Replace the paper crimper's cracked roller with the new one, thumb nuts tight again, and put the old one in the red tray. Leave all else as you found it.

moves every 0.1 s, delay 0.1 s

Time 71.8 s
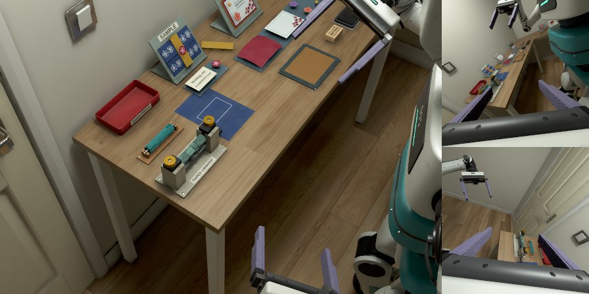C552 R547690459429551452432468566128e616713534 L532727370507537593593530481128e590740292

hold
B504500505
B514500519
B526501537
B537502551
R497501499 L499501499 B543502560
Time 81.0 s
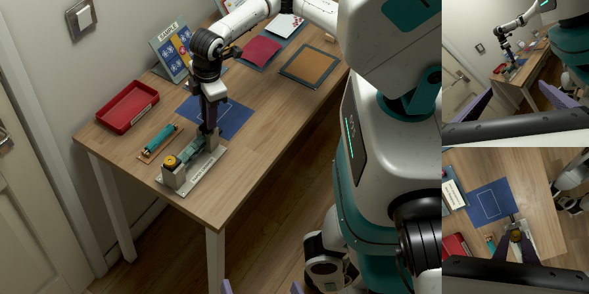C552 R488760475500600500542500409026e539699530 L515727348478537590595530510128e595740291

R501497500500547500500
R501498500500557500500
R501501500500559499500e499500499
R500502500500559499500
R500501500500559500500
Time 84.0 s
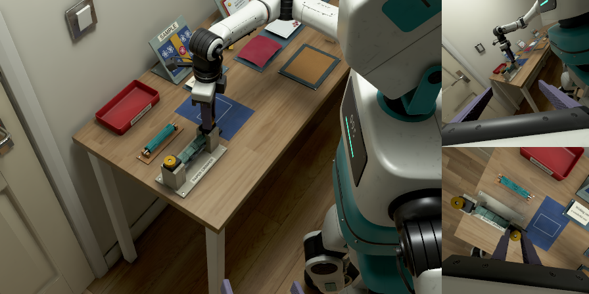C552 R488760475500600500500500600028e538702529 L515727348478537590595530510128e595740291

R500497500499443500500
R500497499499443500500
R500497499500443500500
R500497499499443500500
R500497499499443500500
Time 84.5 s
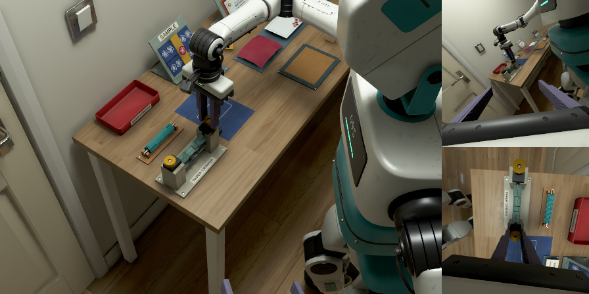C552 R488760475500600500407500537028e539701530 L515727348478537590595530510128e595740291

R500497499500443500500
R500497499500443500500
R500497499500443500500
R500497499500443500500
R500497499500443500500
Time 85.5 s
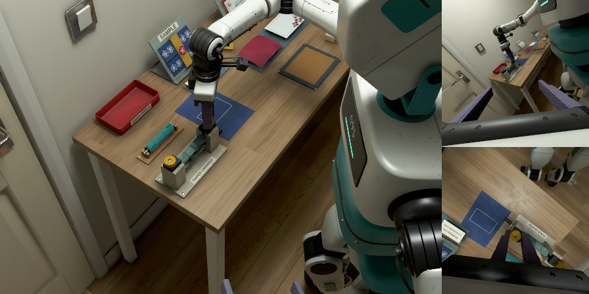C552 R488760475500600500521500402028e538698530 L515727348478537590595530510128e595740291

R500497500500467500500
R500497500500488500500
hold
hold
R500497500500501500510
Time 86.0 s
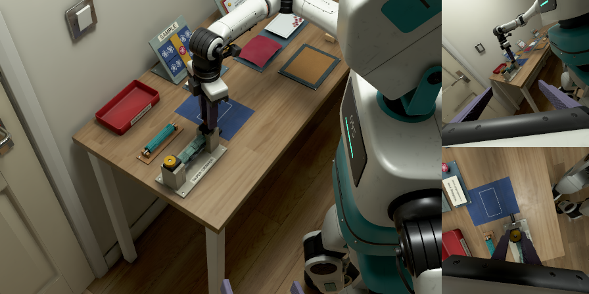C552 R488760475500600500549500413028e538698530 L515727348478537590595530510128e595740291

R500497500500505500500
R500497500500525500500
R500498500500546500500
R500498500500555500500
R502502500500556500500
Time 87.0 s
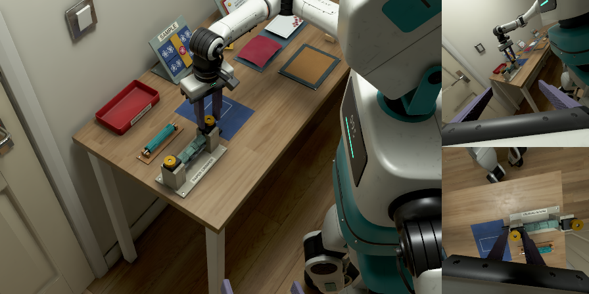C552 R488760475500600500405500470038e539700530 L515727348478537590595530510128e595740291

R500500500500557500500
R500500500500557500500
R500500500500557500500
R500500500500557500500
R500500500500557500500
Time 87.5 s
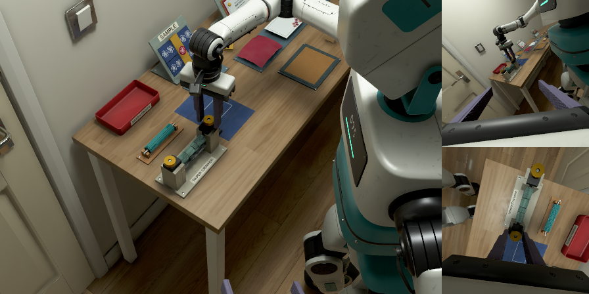C552 R488760475500600500422500562038e538702529 L515727348478537590595530510128e595740291

R500500500500557500500e501499501
R500500500500557500500
R500500500500557501500
R500500500501557500500
R500500500500557500500
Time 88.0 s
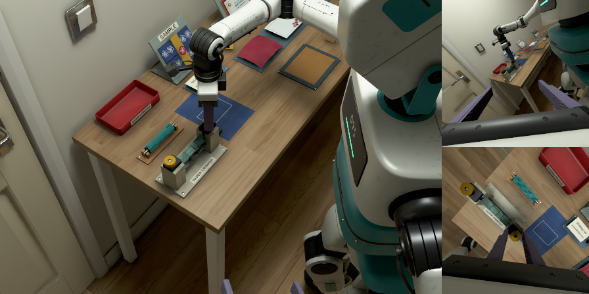C552 R488760475500600500529500596038e539703529 L515727348478537590595530510128e595740291

R500500500500555500470
R500500500500545500500
R500500500500532500500
R500500500500517500500
R500500500500502500500
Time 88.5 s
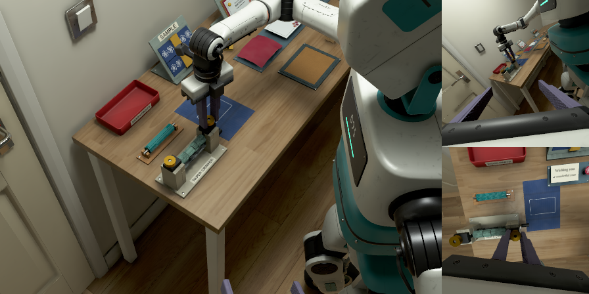C552 R488760475500600500579500562027e539704529 L515727348478537590595530510128e595740291

R500499500500477500500
R500499500500453500500
R500499500500443500500
R500498500500441500500
R500498500500441500500e499493501
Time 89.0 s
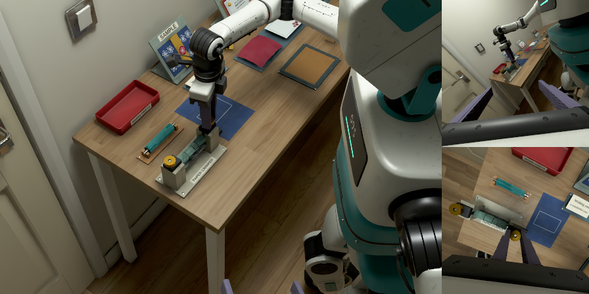C552 R488760475500600500510500599026e539703529 L515727348478537590595530510128e595740291

R500497500500441500500
R500497500500441500500
R500497500500441500500
R500497499500441500500
R500497499500441500500
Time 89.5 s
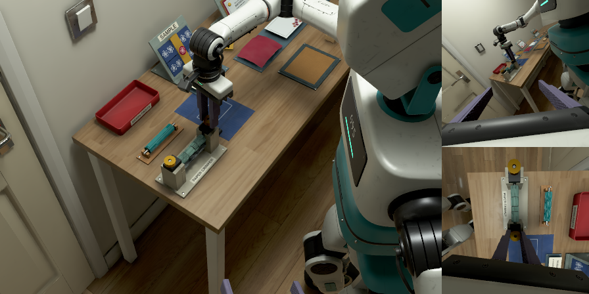C552 R488760475500600500415500553026e539701530 L515727348478537590595530510128e595740291

R500497499500441500500
R500497499500441500500
R500497499500441500500
R500497499500441499500
R500497499500441499500
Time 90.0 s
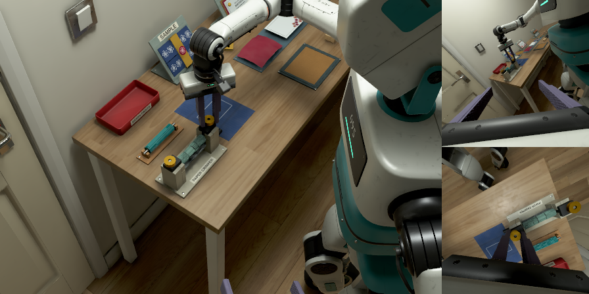C552 R488760475500600500416500446026e539700530 L515727348478537590595530510128e595740291

R500497499500441500500e499495500
R500497499500441500500
R500497500500441499500
R500497500500441500500
R500497500500445500500
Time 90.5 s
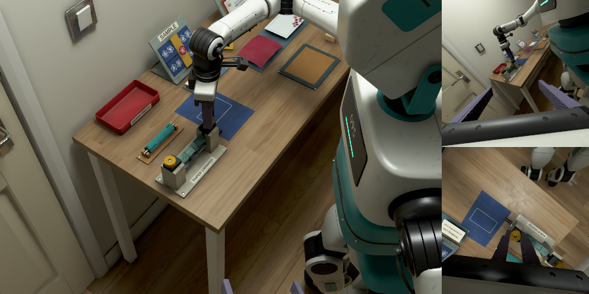C552 R488760475500600500512500401026e539699530 L515727348478537590595530510128e595740291

R500497500500466500500
R500497500500488500500
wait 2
R500497500500500500512
hold
R500497500500501500500
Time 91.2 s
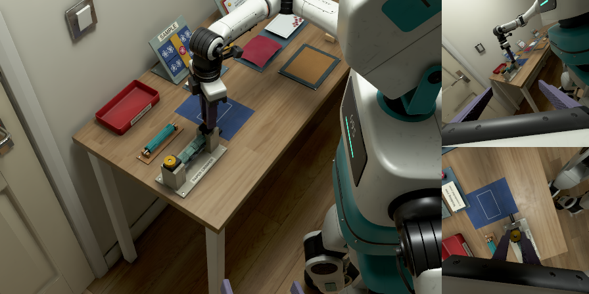C552 R488760475500600500542500409026e539699530 L515727348478537590595530510128e595740291

R500497500500505500500
R500497500500525500500
R501501500500546499500
R501502500500556499500e500501500
R501502500500558500500
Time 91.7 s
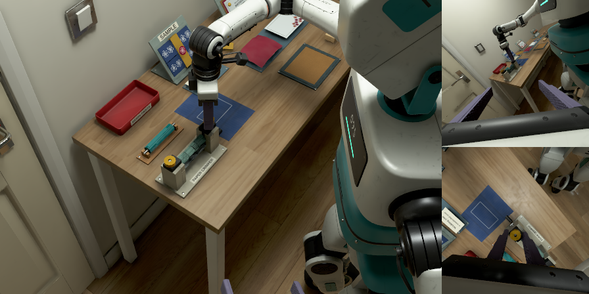C552 R488759475500600500484500401038e538699530 L515727348478537590595530510128e595740291

R501501500500558500500
R500501500500557500500
R500501500500557500500
R500501500500558500500
R500501500500558500500e500499500
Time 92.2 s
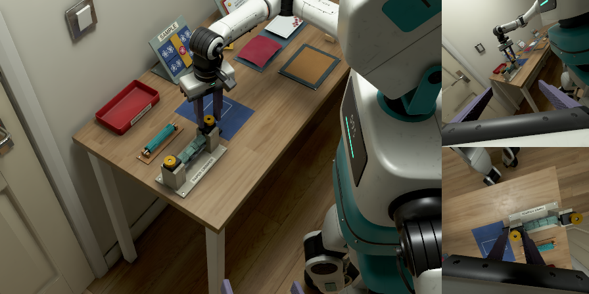C552 R488760475500600500402500480038e539701530 L515727348478537590595530510128e595740291

R500501500500557500500
R500500500500557500500
R501500500500558500500
R500500500500558500500
R500500500500557500500
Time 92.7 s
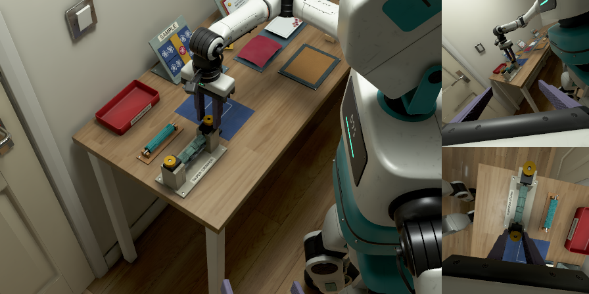C552 R488760475500600500429500571038e539701530 L515727348478537590595530510128e595740291

R500499500500557500500
R500500500500558500500
R500500500500558500500
R500500500501558500500e499499500
R500500500501557500500
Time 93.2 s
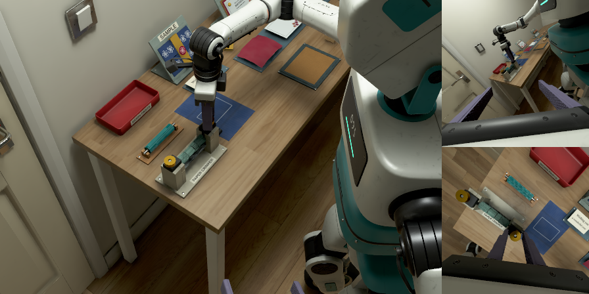C552 R488760475500600500531500595038e539703529 L515727348478537590595530510128e595740291

R500500500500557500500
R500500500500558500500
R500500500500558500500
R500500500500558500500
R500500500500556500470
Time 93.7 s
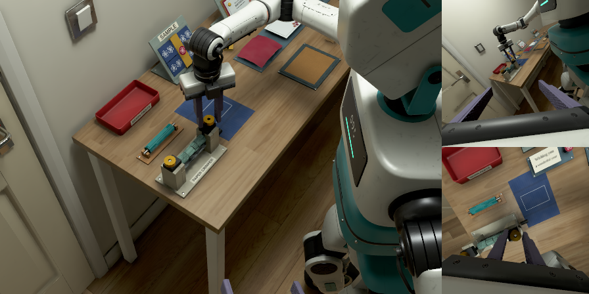C552 R488760475500600500599500516038e539704529 L515727348478537590595530510128e595740291

R500500500500545500500
R500500500500532500500
R500500500500517500500
R500500500500502500500
R500500500500476500500
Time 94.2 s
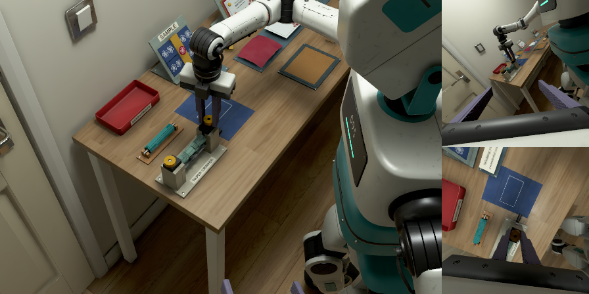C552 R488760475500600500596500472027e539705529 L515727348478537590595530510128e595740291

R500499500500453500500
R500499500500443500500
R500498500500441500500
R500498500500441500500e499493501
R500498500500441500500
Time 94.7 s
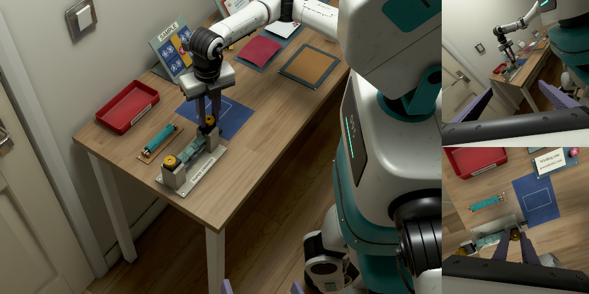C552 R488760475500600500570500571026e539703529 L515727348478537590595530510128e595740291

R500497500500441500500
R500497500500441500500
R500497500500441500500
R500497500500441500500
R500497500500441500500
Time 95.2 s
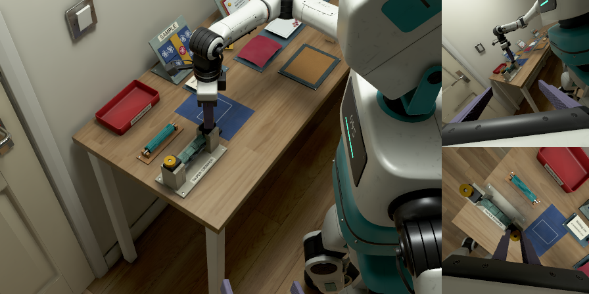C552 R488759475500600500466500594026e539702529 L515727348478537590595530510128e595740291

R500497500500441500500
R500497500500441500500
R500497500500441500500
R500497499500441500500e499495500
R500497499500441500500
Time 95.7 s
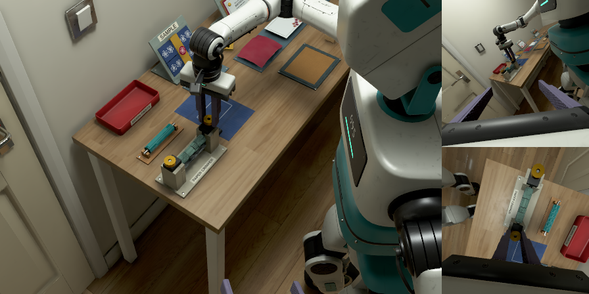C552 R488759475500600500401500511026e539701530 L515727348478537590595530510128e595740291

R500497499500441500500
R500497500500441499500
R500497500500441499500
R500497500500441500500
R500497500500441500500
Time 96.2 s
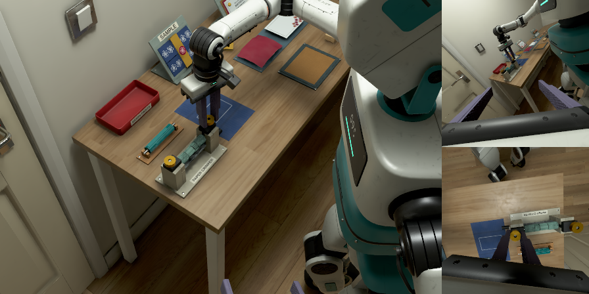C552 R488759475500600500438500421026e539700530 L515727348478537590595530510128e595740291

R500497500500441500500
R500497500500441500500e499495500
R500497500500445500500
R501500500500466499500
R501501500500488499500
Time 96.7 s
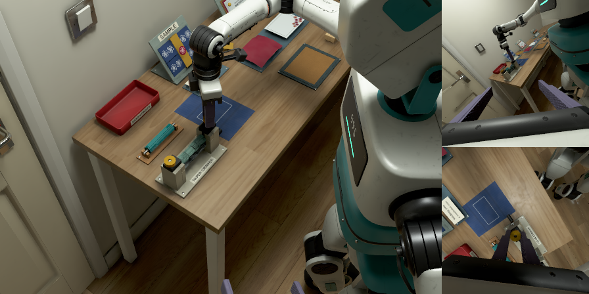C552 R488759475500600500530500405026e539698530 L515727348478537590595530510128e595740291

hold
hold
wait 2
R500493500
R502485498500502500500
R511483488500506501500
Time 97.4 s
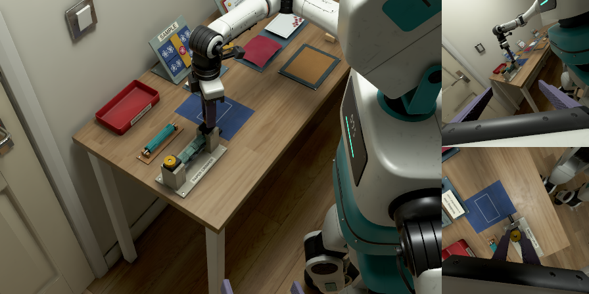C552 R488756475500600500530500405026e538697530 L515727348478537590595530510128e595740291

R521486476500510500500
R527495468500512500500
R528507466500513499500
R523525474500514499500
R515539483499514500500
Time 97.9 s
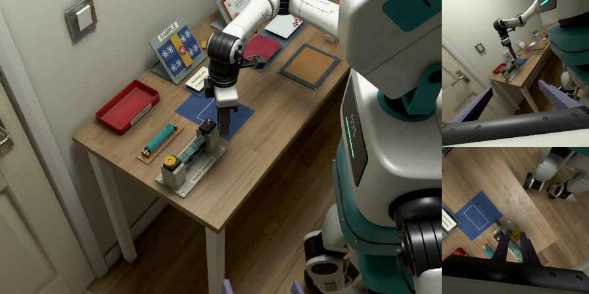C552 R500755460500600500510500401026e534700526 L515727348478537590595530510128e595740291

R508547491499513500500e503518498
R503548497500511500500
R500543500500510500500
R499536500499508500500
R500525500499505501500
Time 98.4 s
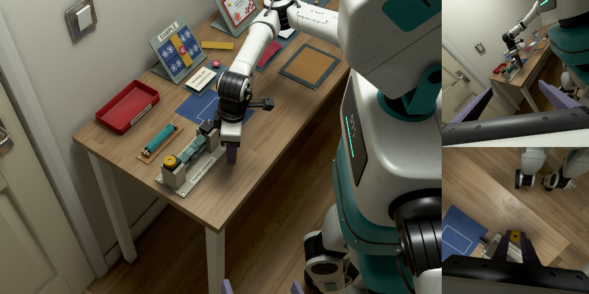C552 R503779457501600500488500401026e536710525 L515727348478537590595530510128e595740291

R500515500500502501517
R500506500
hold
R500500500
hold
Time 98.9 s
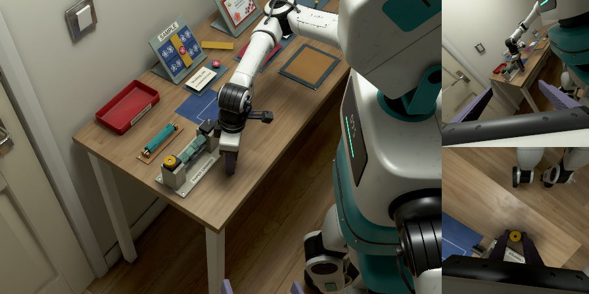C552 R503785457500600500485500401043e536711524 L515727348478537590595530510128e595740291

hold
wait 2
R500492500
R500482500500501500500
R500468500500505500500
R500457501500509499503
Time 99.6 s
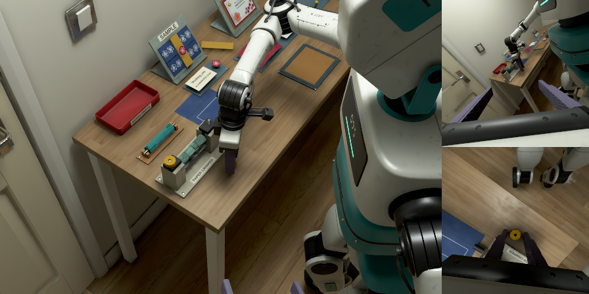C552 R503777457500600500482500402043e536709525 L515727348478537590595530510128e595740291

R498451502500511499500
R495451504500512500505
R487458513500514500500
R478468523500516499500
R470484530500515499500
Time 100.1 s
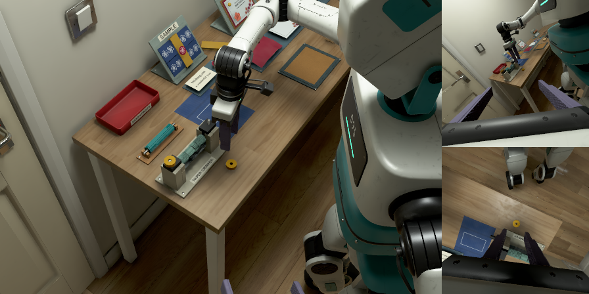C552 R498754463500600499457499410048e535699527 L515727348478537590595530510128e595740291

R468499532501513500503
R477515524501511500500
R488525512500508500500
R495525504500504501500
R498519501
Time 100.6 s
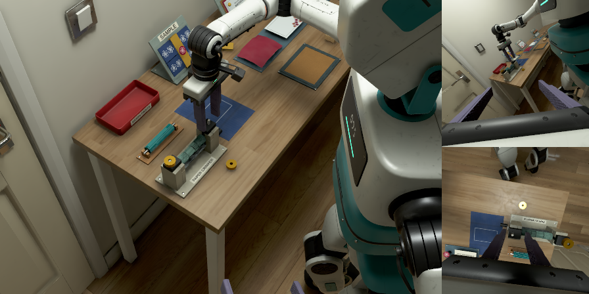C552 R487761473501600499442500419051e537701529 L515727348478537590595530510128e595740291

R500510500
hold
hold
R500500500500500500460
R500500500500500500460
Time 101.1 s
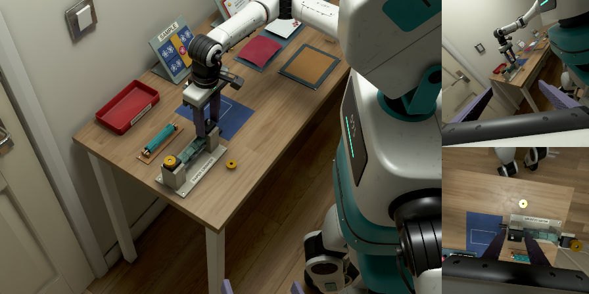C552 R487763473500600500442500419051e538702529 L515727348478537590595530510128e595740291

R500500500500500500460
R500500500500500500471
hold
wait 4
R500495500
R500490500
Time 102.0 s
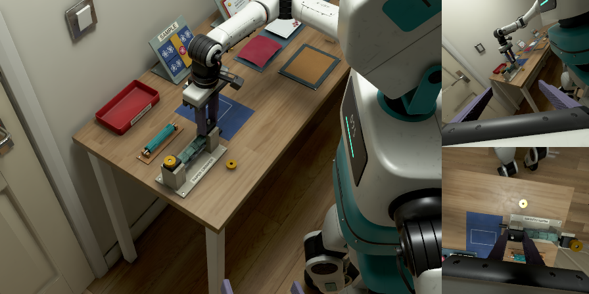C552 R487763473500600500442500419037e538702529 L515727348478537590595530510128e595740291

R500490500
R500493500500504500500
R499496501500525500500
R498498502500547500500e499497500
R498500503500557499500
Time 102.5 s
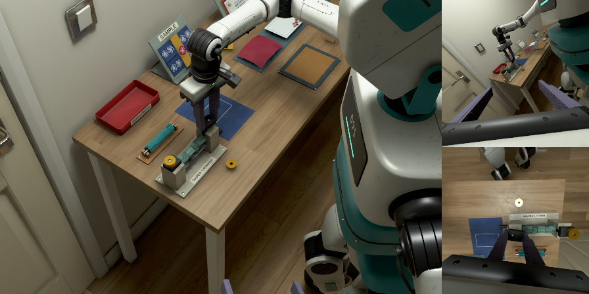C552 R487759473500600500416500445037e537700529 L515727348478537590595530510128e595740291

R498500503500559500500
R499500503500559500500
R500500504500558500500
R501500504500559500500
R502500503501559500500
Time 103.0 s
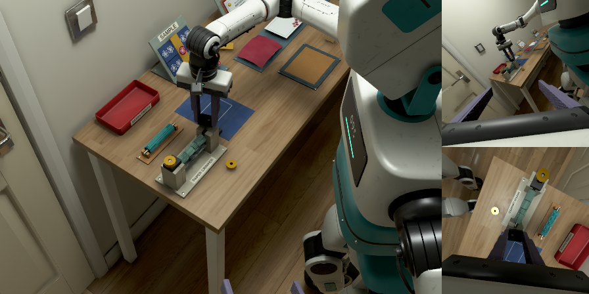C552 R486759475500600499414500551037e538701529 L515727348478537590595530510128e595740291

R502500502501559500500
R502500502500559500500
R503500502500559500500
R504500501500558500500
R504500500500558500500e502499501
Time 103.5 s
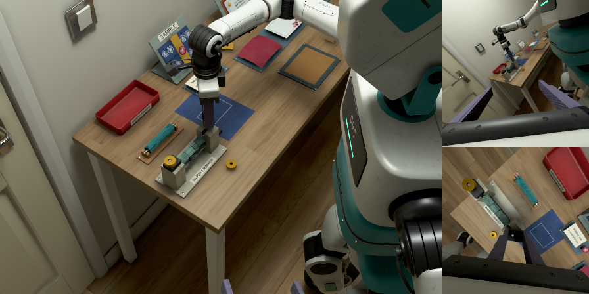C552 R488759476500600500509500600037e540703530 L515727348478537590595530510128e595740291

R503500499500555500500
R502500499500534500500
R501501500500512499500
R500500500
R500500500500500500500
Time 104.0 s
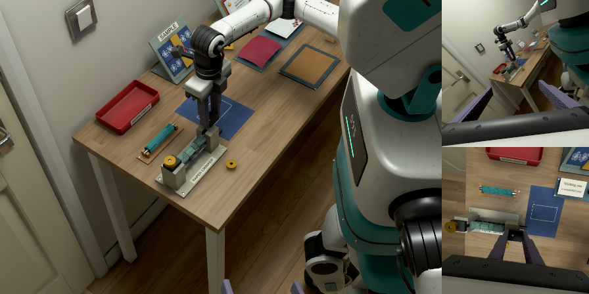C552 R489759476501600500558500581037e540703530 L515727348478537590595530510128e595740291

hold
R501500500
R501501499
R501503499
R500505500
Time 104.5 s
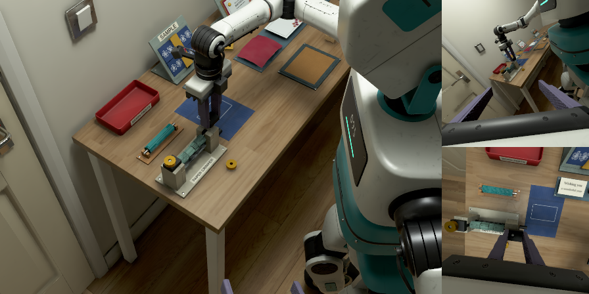C552 R489760476500600500558500582037e540703530 L515727348478537590595530510128e595740291

hold
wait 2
R500500500
R500498500
R500497500
hold
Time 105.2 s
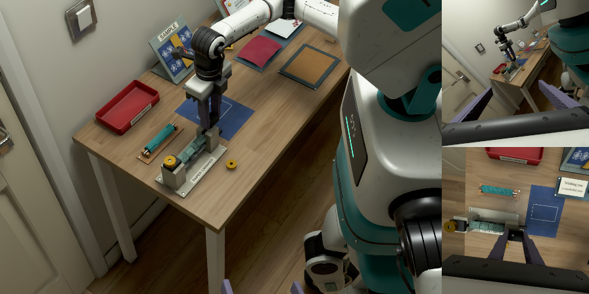C552 R489760476500600500558500582037e540703530 L515727348478537590595530510128e595740291

hold
R500500500
hold
R500501500
hold
R500503500
R500505500
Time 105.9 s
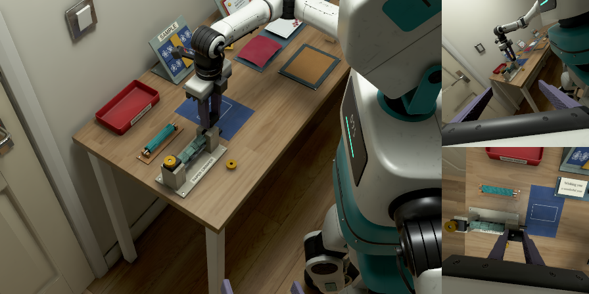C552 R489760476500600500558500582037e540703530 L515727348478537590595530510128e595740291

hold
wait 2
R500500501
R500498501
hold
R500498500
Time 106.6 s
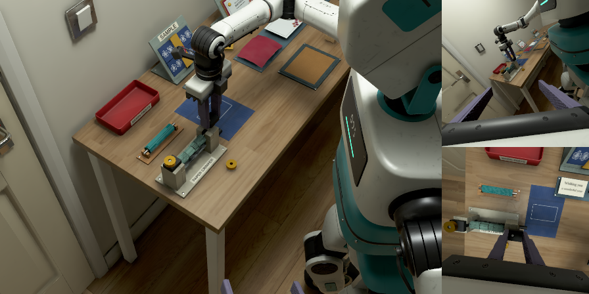C552 R489760476500600500558500582037e540703530 L515727348478537590595530510128e595740291

hold
hold
R500501499
hold
R500503500
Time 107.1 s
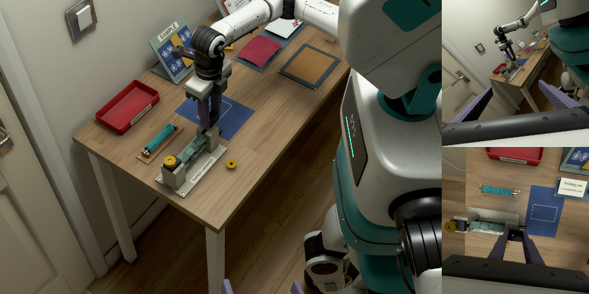C552 R489760476500600500558500582037e540703530 L515727348478537590595530510128e595740291

R500505500
hold
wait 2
R500501500
R500498500
hold
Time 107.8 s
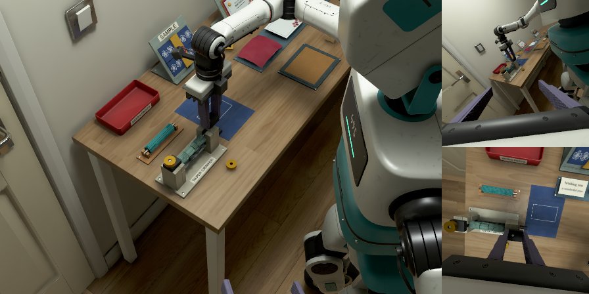C552 R489760476500600500558500582037e540703530 L515727348478537590595530510128e595740291

R500498500
hold
hold
hold
R500501500
R500503500
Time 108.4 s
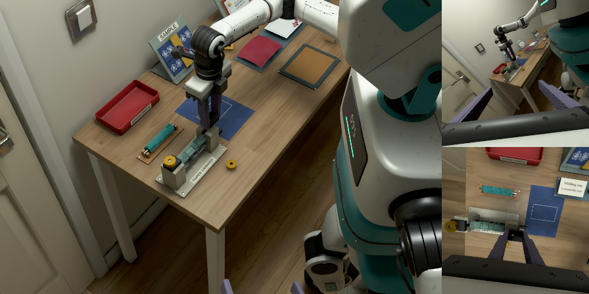C552 R489760476500600500558500582037e540703530 L515727348478537590595530510128e595740291

R500505500
hold
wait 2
R500500501
R500498501
hold
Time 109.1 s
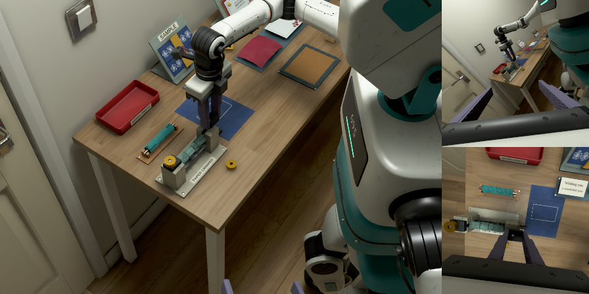C552 R489760476500600500558500582037e540703530 L515727348478537590595530510128e595740291

hold
hold
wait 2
R499502500
R499504500
R500504500
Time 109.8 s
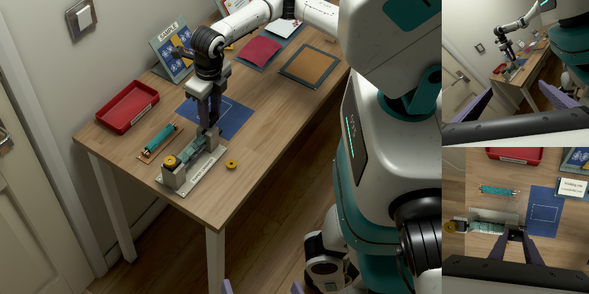C552 R489761476500600500558500582037e540704530 L515727348478537590595530510128e595740291

hold
hold
hold
R500503500
R500506500
R500506500
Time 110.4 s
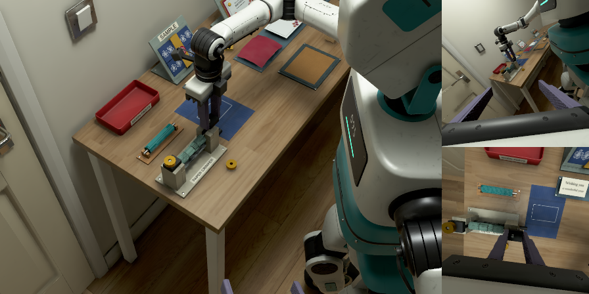C552 R489763476500600500558500582037e540704530 L515727348478537590595530510128e595740291

R500504500500500500513
R500502500
hold
hold
hold
